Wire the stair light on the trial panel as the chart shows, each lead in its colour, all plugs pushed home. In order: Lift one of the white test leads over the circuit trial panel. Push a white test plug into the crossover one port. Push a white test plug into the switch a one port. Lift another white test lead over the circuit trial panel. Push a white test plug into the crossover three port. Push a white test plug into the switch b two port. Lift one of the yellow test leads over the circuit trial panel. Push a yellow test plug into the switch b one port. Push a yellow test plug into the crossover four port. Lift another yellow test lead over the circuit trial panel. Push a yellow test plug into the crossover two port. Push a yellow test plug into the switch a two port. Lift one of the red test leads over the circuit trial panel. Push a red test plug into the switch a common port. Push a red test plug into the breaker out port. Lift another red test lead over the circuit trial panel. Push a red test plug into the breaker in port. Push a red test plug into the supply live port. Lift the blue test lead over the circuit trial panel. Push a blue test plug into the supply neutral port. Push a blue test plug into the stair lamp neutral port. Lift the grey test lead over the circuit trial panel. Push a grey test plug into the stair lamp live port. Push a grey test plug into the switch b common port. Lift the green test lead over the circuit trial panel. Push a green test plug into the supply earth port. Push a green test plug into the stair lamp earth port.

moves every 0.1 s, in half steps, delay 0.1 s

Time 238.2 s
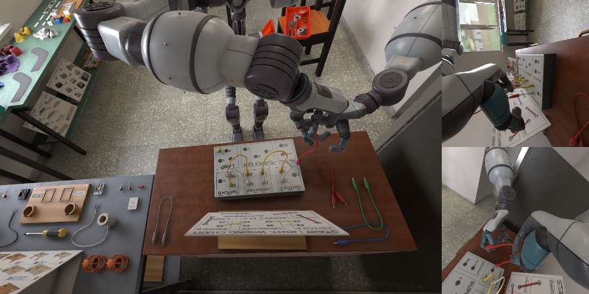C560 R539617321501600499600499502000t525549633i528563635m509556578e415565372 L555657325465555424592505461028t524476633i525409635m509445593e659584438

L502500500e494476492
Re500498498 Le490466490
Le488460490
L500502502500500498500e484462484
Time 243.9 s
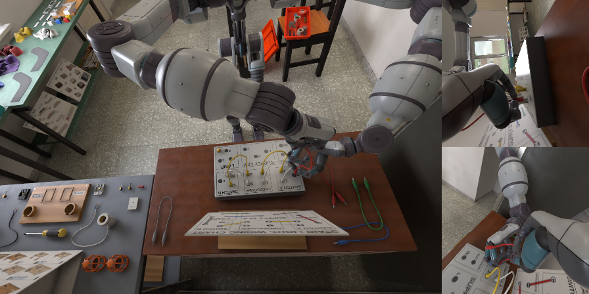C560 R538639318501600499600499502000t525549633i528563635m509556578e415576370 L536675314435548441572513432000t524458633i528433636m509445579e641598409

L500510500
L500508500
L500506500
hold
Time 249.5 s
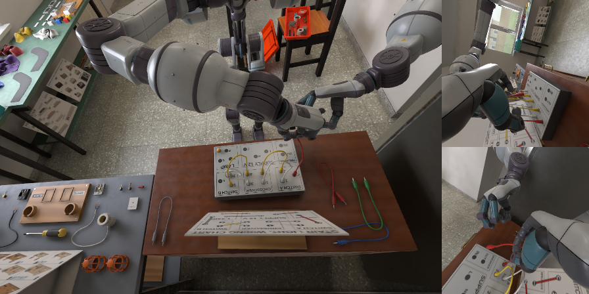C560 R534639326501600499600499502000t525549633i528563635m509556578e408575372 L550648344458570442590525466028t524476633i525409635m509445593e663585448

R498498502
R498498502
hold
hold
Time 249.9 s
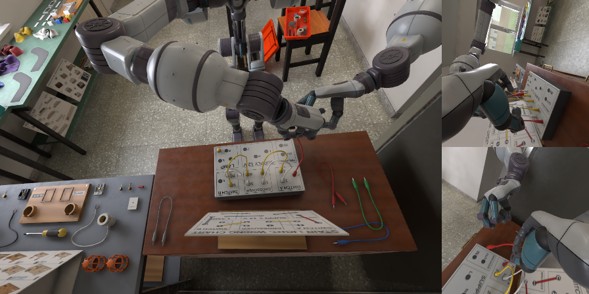C560 R534638326501600499600499502000t525549633i528563635m509556578e408574372 L550648344458570442590525466028t524476633i525409635m509445593e663585448

hold
L484506498500506496500t500498500i500504500
L468510493500512492500t500496500i500505500
L448516489502518488500i501505500
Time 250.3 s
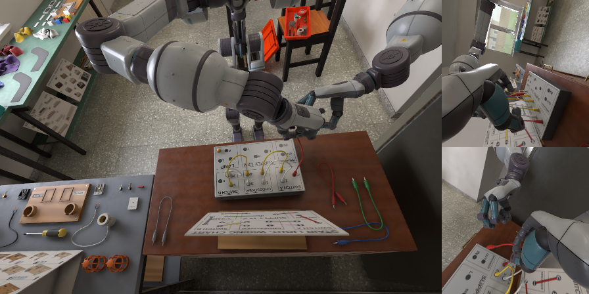C560 R534638326501600499600499502000t525549633i528563635m509556578e408574372 L550648344458570442590525464027t524475634i525410635m509445593e663585446

L438518487502522488500t501495500i501505500
L436520483502522488500t500496500i500505500
L445522477500516490500i500505500
L459516475500510494500t500497500i501505500
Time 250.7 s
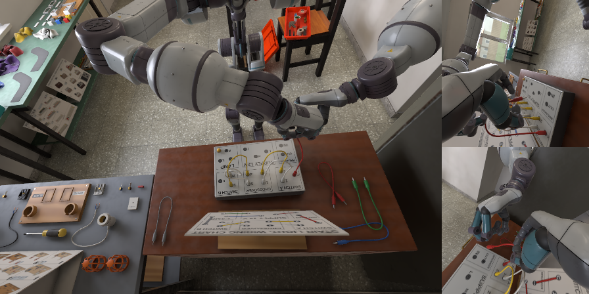C560 R534639326501600499600499502000t525549633i528563635m509556578e408574372 L538652341456574449586518452018t524470634i526417635m509445593e655580431

L474512477t500497500i501505500
L490506486t500497500i501505500
Lt500496500i500505500
Lt500496500i500505500
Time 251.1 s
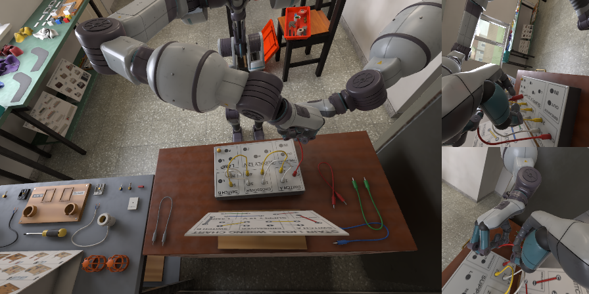C560 R534639326501600499600499502000t525549633i528563635m509556578e408574372 L532655337456576452584516448011t524466634i527423635m509445593e650580422

L500500502t500496500i501505500
R500500500 Lt500496500i501505500
Lt500496500i501505500
Lt500495499i500505500
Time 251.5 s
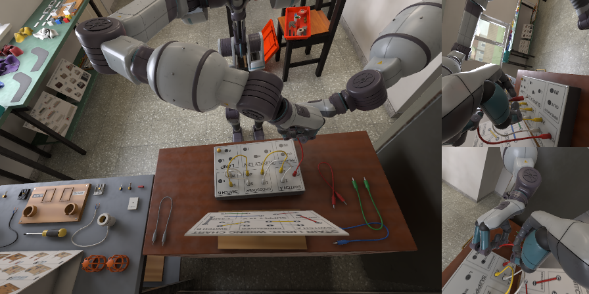C560 R534638326501600499600499502000t525549633i528563635m509556578e408574372 L532655337456575451584516448003t524461634i527429636m509445593e650580422

Lt500498498i500502498
Lt501492496i501508495m500500497
Lt502484492i503515491m500501496
Lt502482492i503516491m500500496
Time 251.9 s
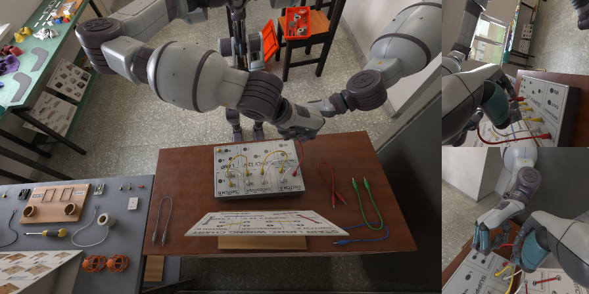C560 R534638326501600499600499502000t525549633i528563635m509556578e408574372 L532655337456575451584516448000t524459633i527432635m509445592e650580422

Lm500500496
Lm500500496
Lm500500496
Lm500500496
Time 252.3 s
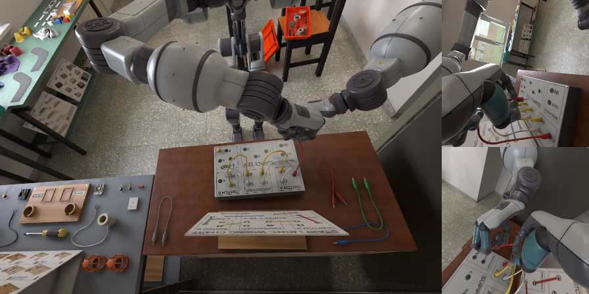C560 R534638326501600499600499502000t525549633i528563635m509556578e408574372 L532655337456575451584516448000t523458633i529433635m509446586e650580422

hold
Lm500500496
hold
hold
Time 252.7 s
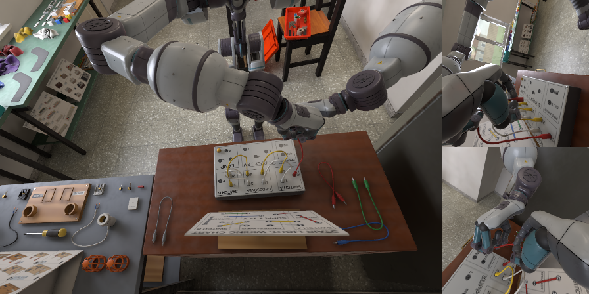C560 R534638326501600499600499502000t525549633i528563635m509556578e408574372 L532655337456575451584516448000t523458633i529433635m509446582e650580422

Lm500499498
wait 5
Rt502514492i503487492m500500501
Rt501505496i501497496m500499506
Rt500494501i499509500m500498510
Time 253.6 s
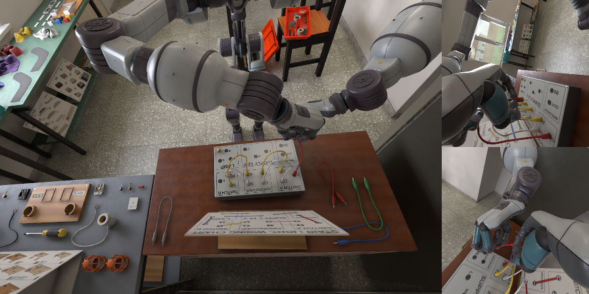C560 R534638326501600499600499502000t525549633i528563635m509556579e408574372 L532655337456575451584516448000t523458633i529433635m509445578e650580422

Rt499489502i498514501m500499507
Rt500488501i498514501m500500504
Ri499508501m500500506
Rt500498499i500502500
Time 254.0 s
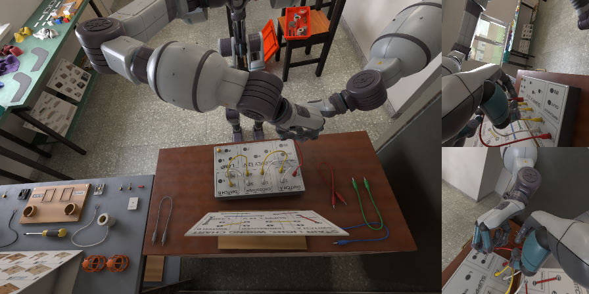C560 R534638326501600499600499502007t524539634i526578635m509554588e408574372 L532655337456575451584516448000t523458633i529433635m509445578e650580422

hold
R500502500i500499500
hold
R500492500 L498506500498500502500
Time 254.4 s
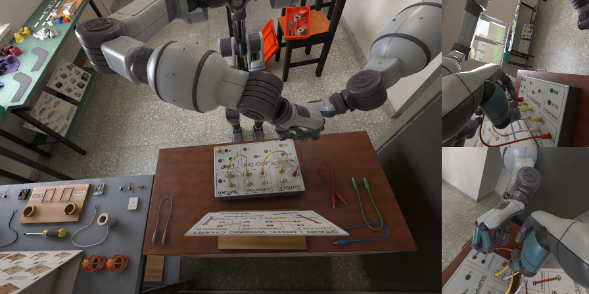C560 R534639326501600499600499502008t524538633i526579635m509554593e408574372 L532655337456575451584516448000t523458633i529433635m509445578e650580422

R500470500e502478504 L496514500494504510500
R492450500 L494526500488508518500
R474438499 L494536500483510526500
R450448499 L492544500481510530500
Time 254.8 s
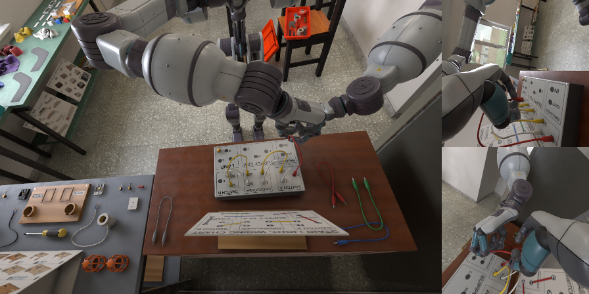C560 R533632326501600499600499502008t524538633i526578635m509554593e407571373 L530658336448569449581519444000t523458633i529433635m509445578e651586423

R428462498e443486525 L488546498481512530500
R414478498e437494529 L488548498481510528500e498580502
R408484498e435500531 L492552498486506520500e494566500
R420484496e443502529 L496548498492504512500e492548498
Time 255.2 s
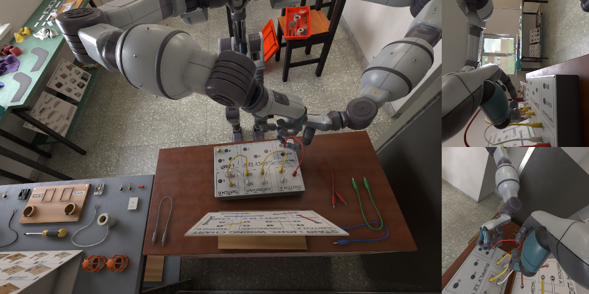C560 R518624326501600499600499502008t524538633i526578635m509554593e397569378 L528667336433550446572526435000t523458633i529433635m509445578e652604424

R440490499 L498544502e492534496
R464494499 L500528500498500502500e496516498
R486496500
hold
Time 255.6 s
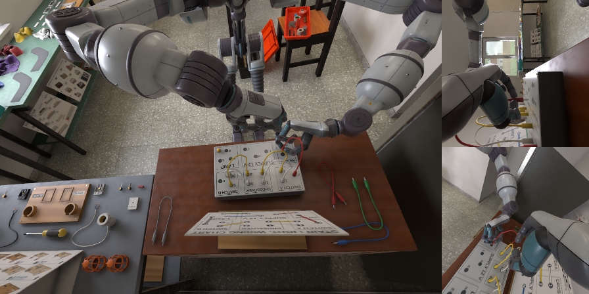C560 R506622325501600499600499502008t524538633i526578635m509554593e387569383 L527674336430547446570527434000t523458633i529433635m509445578e651611423

R500500500
hold
hold
hold
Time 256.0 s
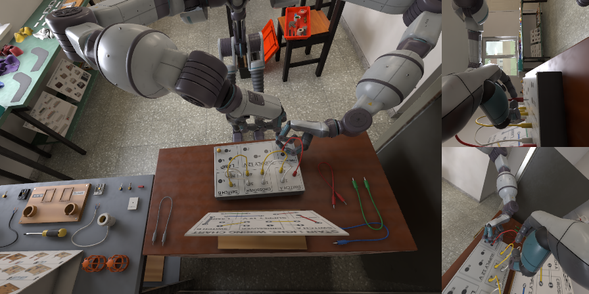C560 R506622325501600499600499502008t524538633i526578635m509554593e387569383 L527674336430547445570527434000t523458633i529433635m509445578e651611423

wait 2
L500502498
L502504496
L502508498
L500510500
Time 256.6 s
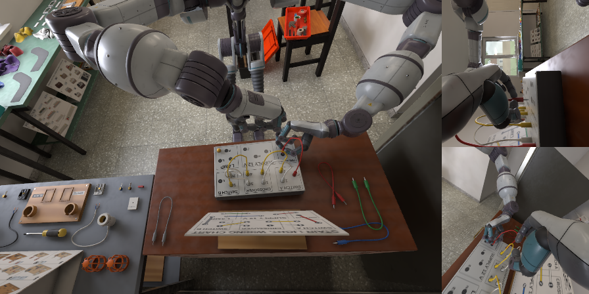C560 R506622325501600499600499502008t524538633i526578635m509554593e387569383 L528674335430547445570527434000t523458633i529433635m509445578e651612423

L500512500
L500510500
hold
hold
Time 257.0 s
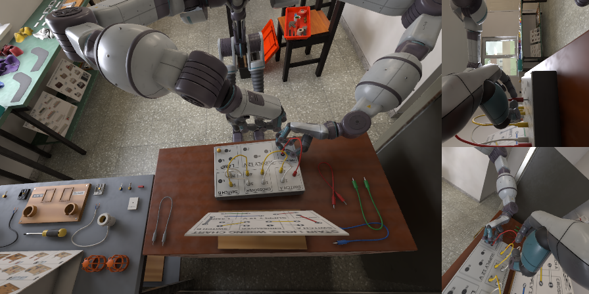C560 R506622325501600499600499502008t524538633i526578635m509554593e387569383 L527677335430547445570527434000t522458633i529433635m509445578e650613423

hold
hold
L502508500502500504500
L504514500502500506500
L504518498502494506500
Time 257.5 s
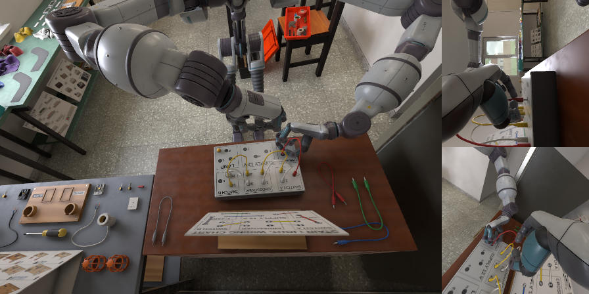C560 R506622325501600499600499502008t524538633i526578635m509554593e387569383 L528677335430546446570529434000t522457633i529433635m509445578e650613423

L500520498502488506500
L500518498502478504500
L500518500502474504500
L502518500502490502500
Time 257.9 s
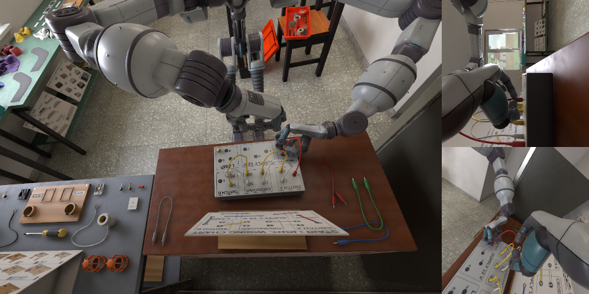C560 R506622326501600499600499502008t524538633i526578635m509554593e387569383 L528679335434545439575532442000t521457632i529433635m509445578e651617426

L504520498502510502500
L502516494502522502500
L502516494500522502500
L500514496500514500500
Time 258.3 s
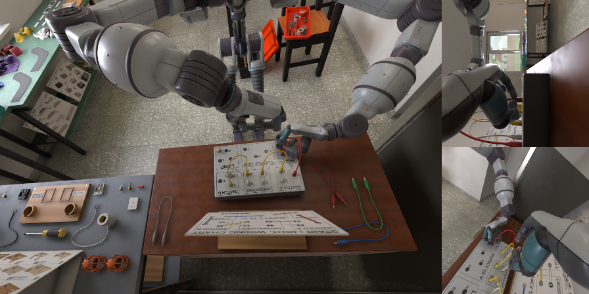C560 R506622325501600499600499502008t524538633i526578635m509554593e387569383 L528680335430544444571534438000t521456632i529433635m509445578e651618425

Lt507486493
Lt506486493
L502514498
L502512498t504489496i501512494
L500506498t501496499i500504498
L500500500t500501500i500501500
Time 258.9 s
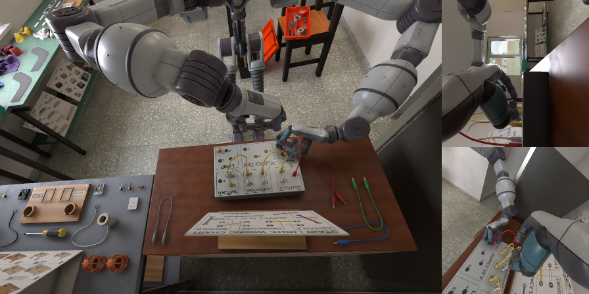C560 R506622326501600499600499502008t524538633i526578635m509554593e387569383 L528680335428545447568533435000t520456632i529432635m509445578e649618423

L498498500i501500500
L502496502t501501500i501500500
L520488512i500499499
L537476529t500503499i499497499e527476537
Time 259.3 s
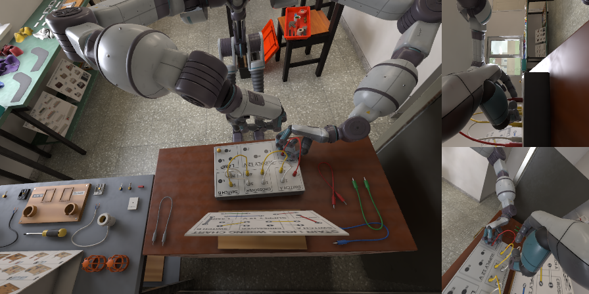C560 R506622325501600499600499502008t524538633i526578635m509554593e387569383 L528680335428545447568533435000t520458632i529431636m509445578e650618423

L543458543506496502500t501506500i499492500m500501504e539468555
L531450549512490504500t502505501i498492500m500500507e539472561
L489462540518484508500t503501501m500500507e523486539
L449478527524478511500m500500508
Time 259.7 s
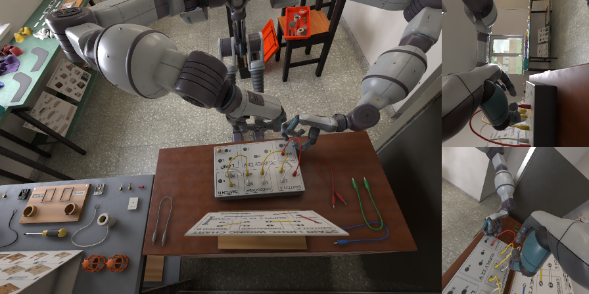C560 R506622325501600499600499502008t524538633i526578635m509554593e387569383 L535673343429546446570537439008t521463632i528424635m509445582e657612434

L434492516528476511500m500500507
L444492509528474511500m500500505
L468486507526472513500m500500503
L490484508524470513500
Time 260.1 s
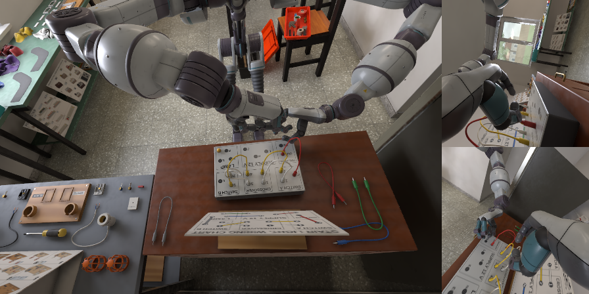C560 R506622325501600500600499502008t524538633i526578635m509554593e387569383 L525669347435551444576551459008t523462633i527422635m509445591e657614435

L512480504522468510500i499500500
L524478501522468510500
L534476497522468510500
L538476495520468510500
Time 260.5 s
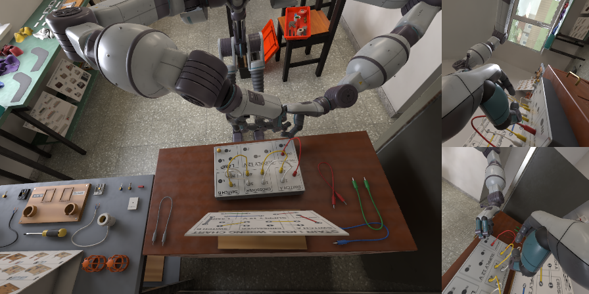C560 R506622325501600499600499502008t524538633i526578635m509554593e387569383 L526665348444557440577562486008t524462633i526422635m509445593e660617443

L538478495516472510500
L536482497512478508500
L534484495510480506500
L530484495510480506500
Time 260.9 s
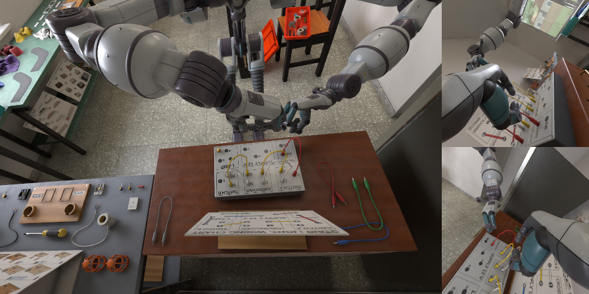C560 R506622325501600499600499502008t524538633i526578635m509554593e387569383 L534661347452561437573567510008t524462633i526422635m509445593e663620454

L528488497510482504500
R500500500 L528488497510484504500
L528486497508486504500
L530488495508484504500
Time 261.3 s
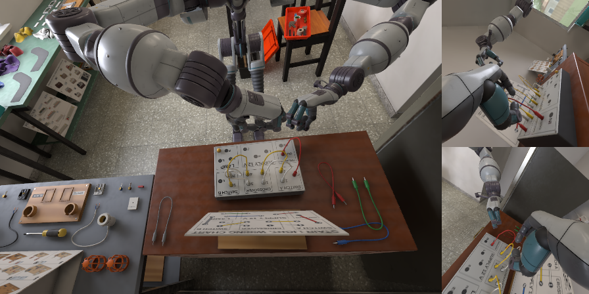C560 R506622325501600499600499502008t524538633i526578635m509554593e387569383 L540658346458565437569568524008t524462633i526422635m509445593e664626462

L534486493510480506500
L540484493514478506500e497536542
L546480493514474506500e497524538
L552478489516470508500e495526536
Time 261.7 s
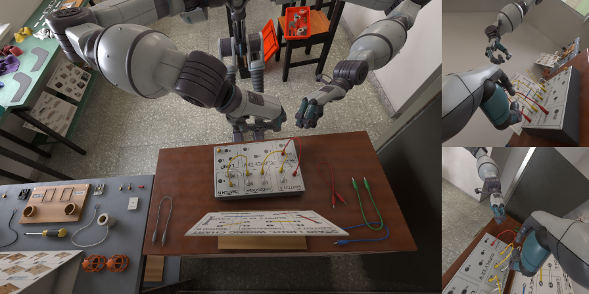C560 R506622325501600499600499502008t524538633i526578635m509554593e387569383 L547656345463568437562569538008t524462633i526422635m509445593e664633470

L556482489518468508500e491536536
L556482487520466508500e489536528
L552484485520466508500
L546488485520466510500
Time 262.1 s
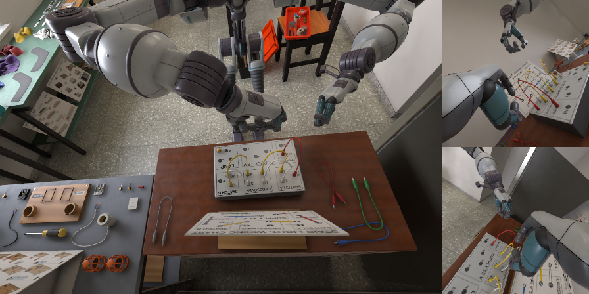C560 R506622325501600499600499502008t524538633i526578635m509554593e387569383 L559652343472574439548566559008t524462633i526422635m509445593e663637477

L542494483518466508500
L538496481518464508500
L534500479518464508500
L530504479518466510500
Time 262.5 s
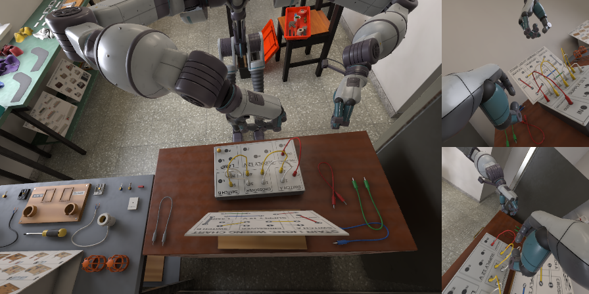C560 R506622325501600499600499502008t524538633i526578635m509554593e387569383 L569650340480581444526559576008t524462633i526422635m509445593e659645477

L525508477518466510500
L521514476520466508500
L515518474520466508500
L511522472518466508500e461546443
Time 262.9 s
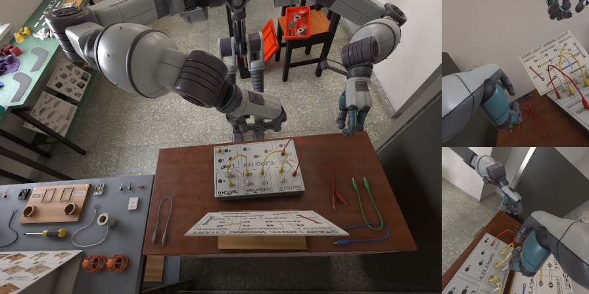C560 R506622325501600499600499502008t524538633i526578635m509554593e387569383 L575652336485586452502549587008t524462633i526422635m509445593e653656471

L505526472518466508500
L501530472518466510500
L497532470518466510500
L493536470518466508500
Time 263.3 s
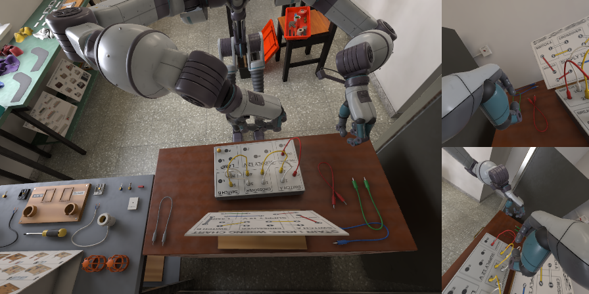C560 R506622325501600499600499502008t524538633i526578635m509554593e387569383 L578658331489591460477536590008t524462633i526422635m509445593e645665460

L491538468516464508500
L489540468516466508500
L489540468518466508500
L491540468518466508500
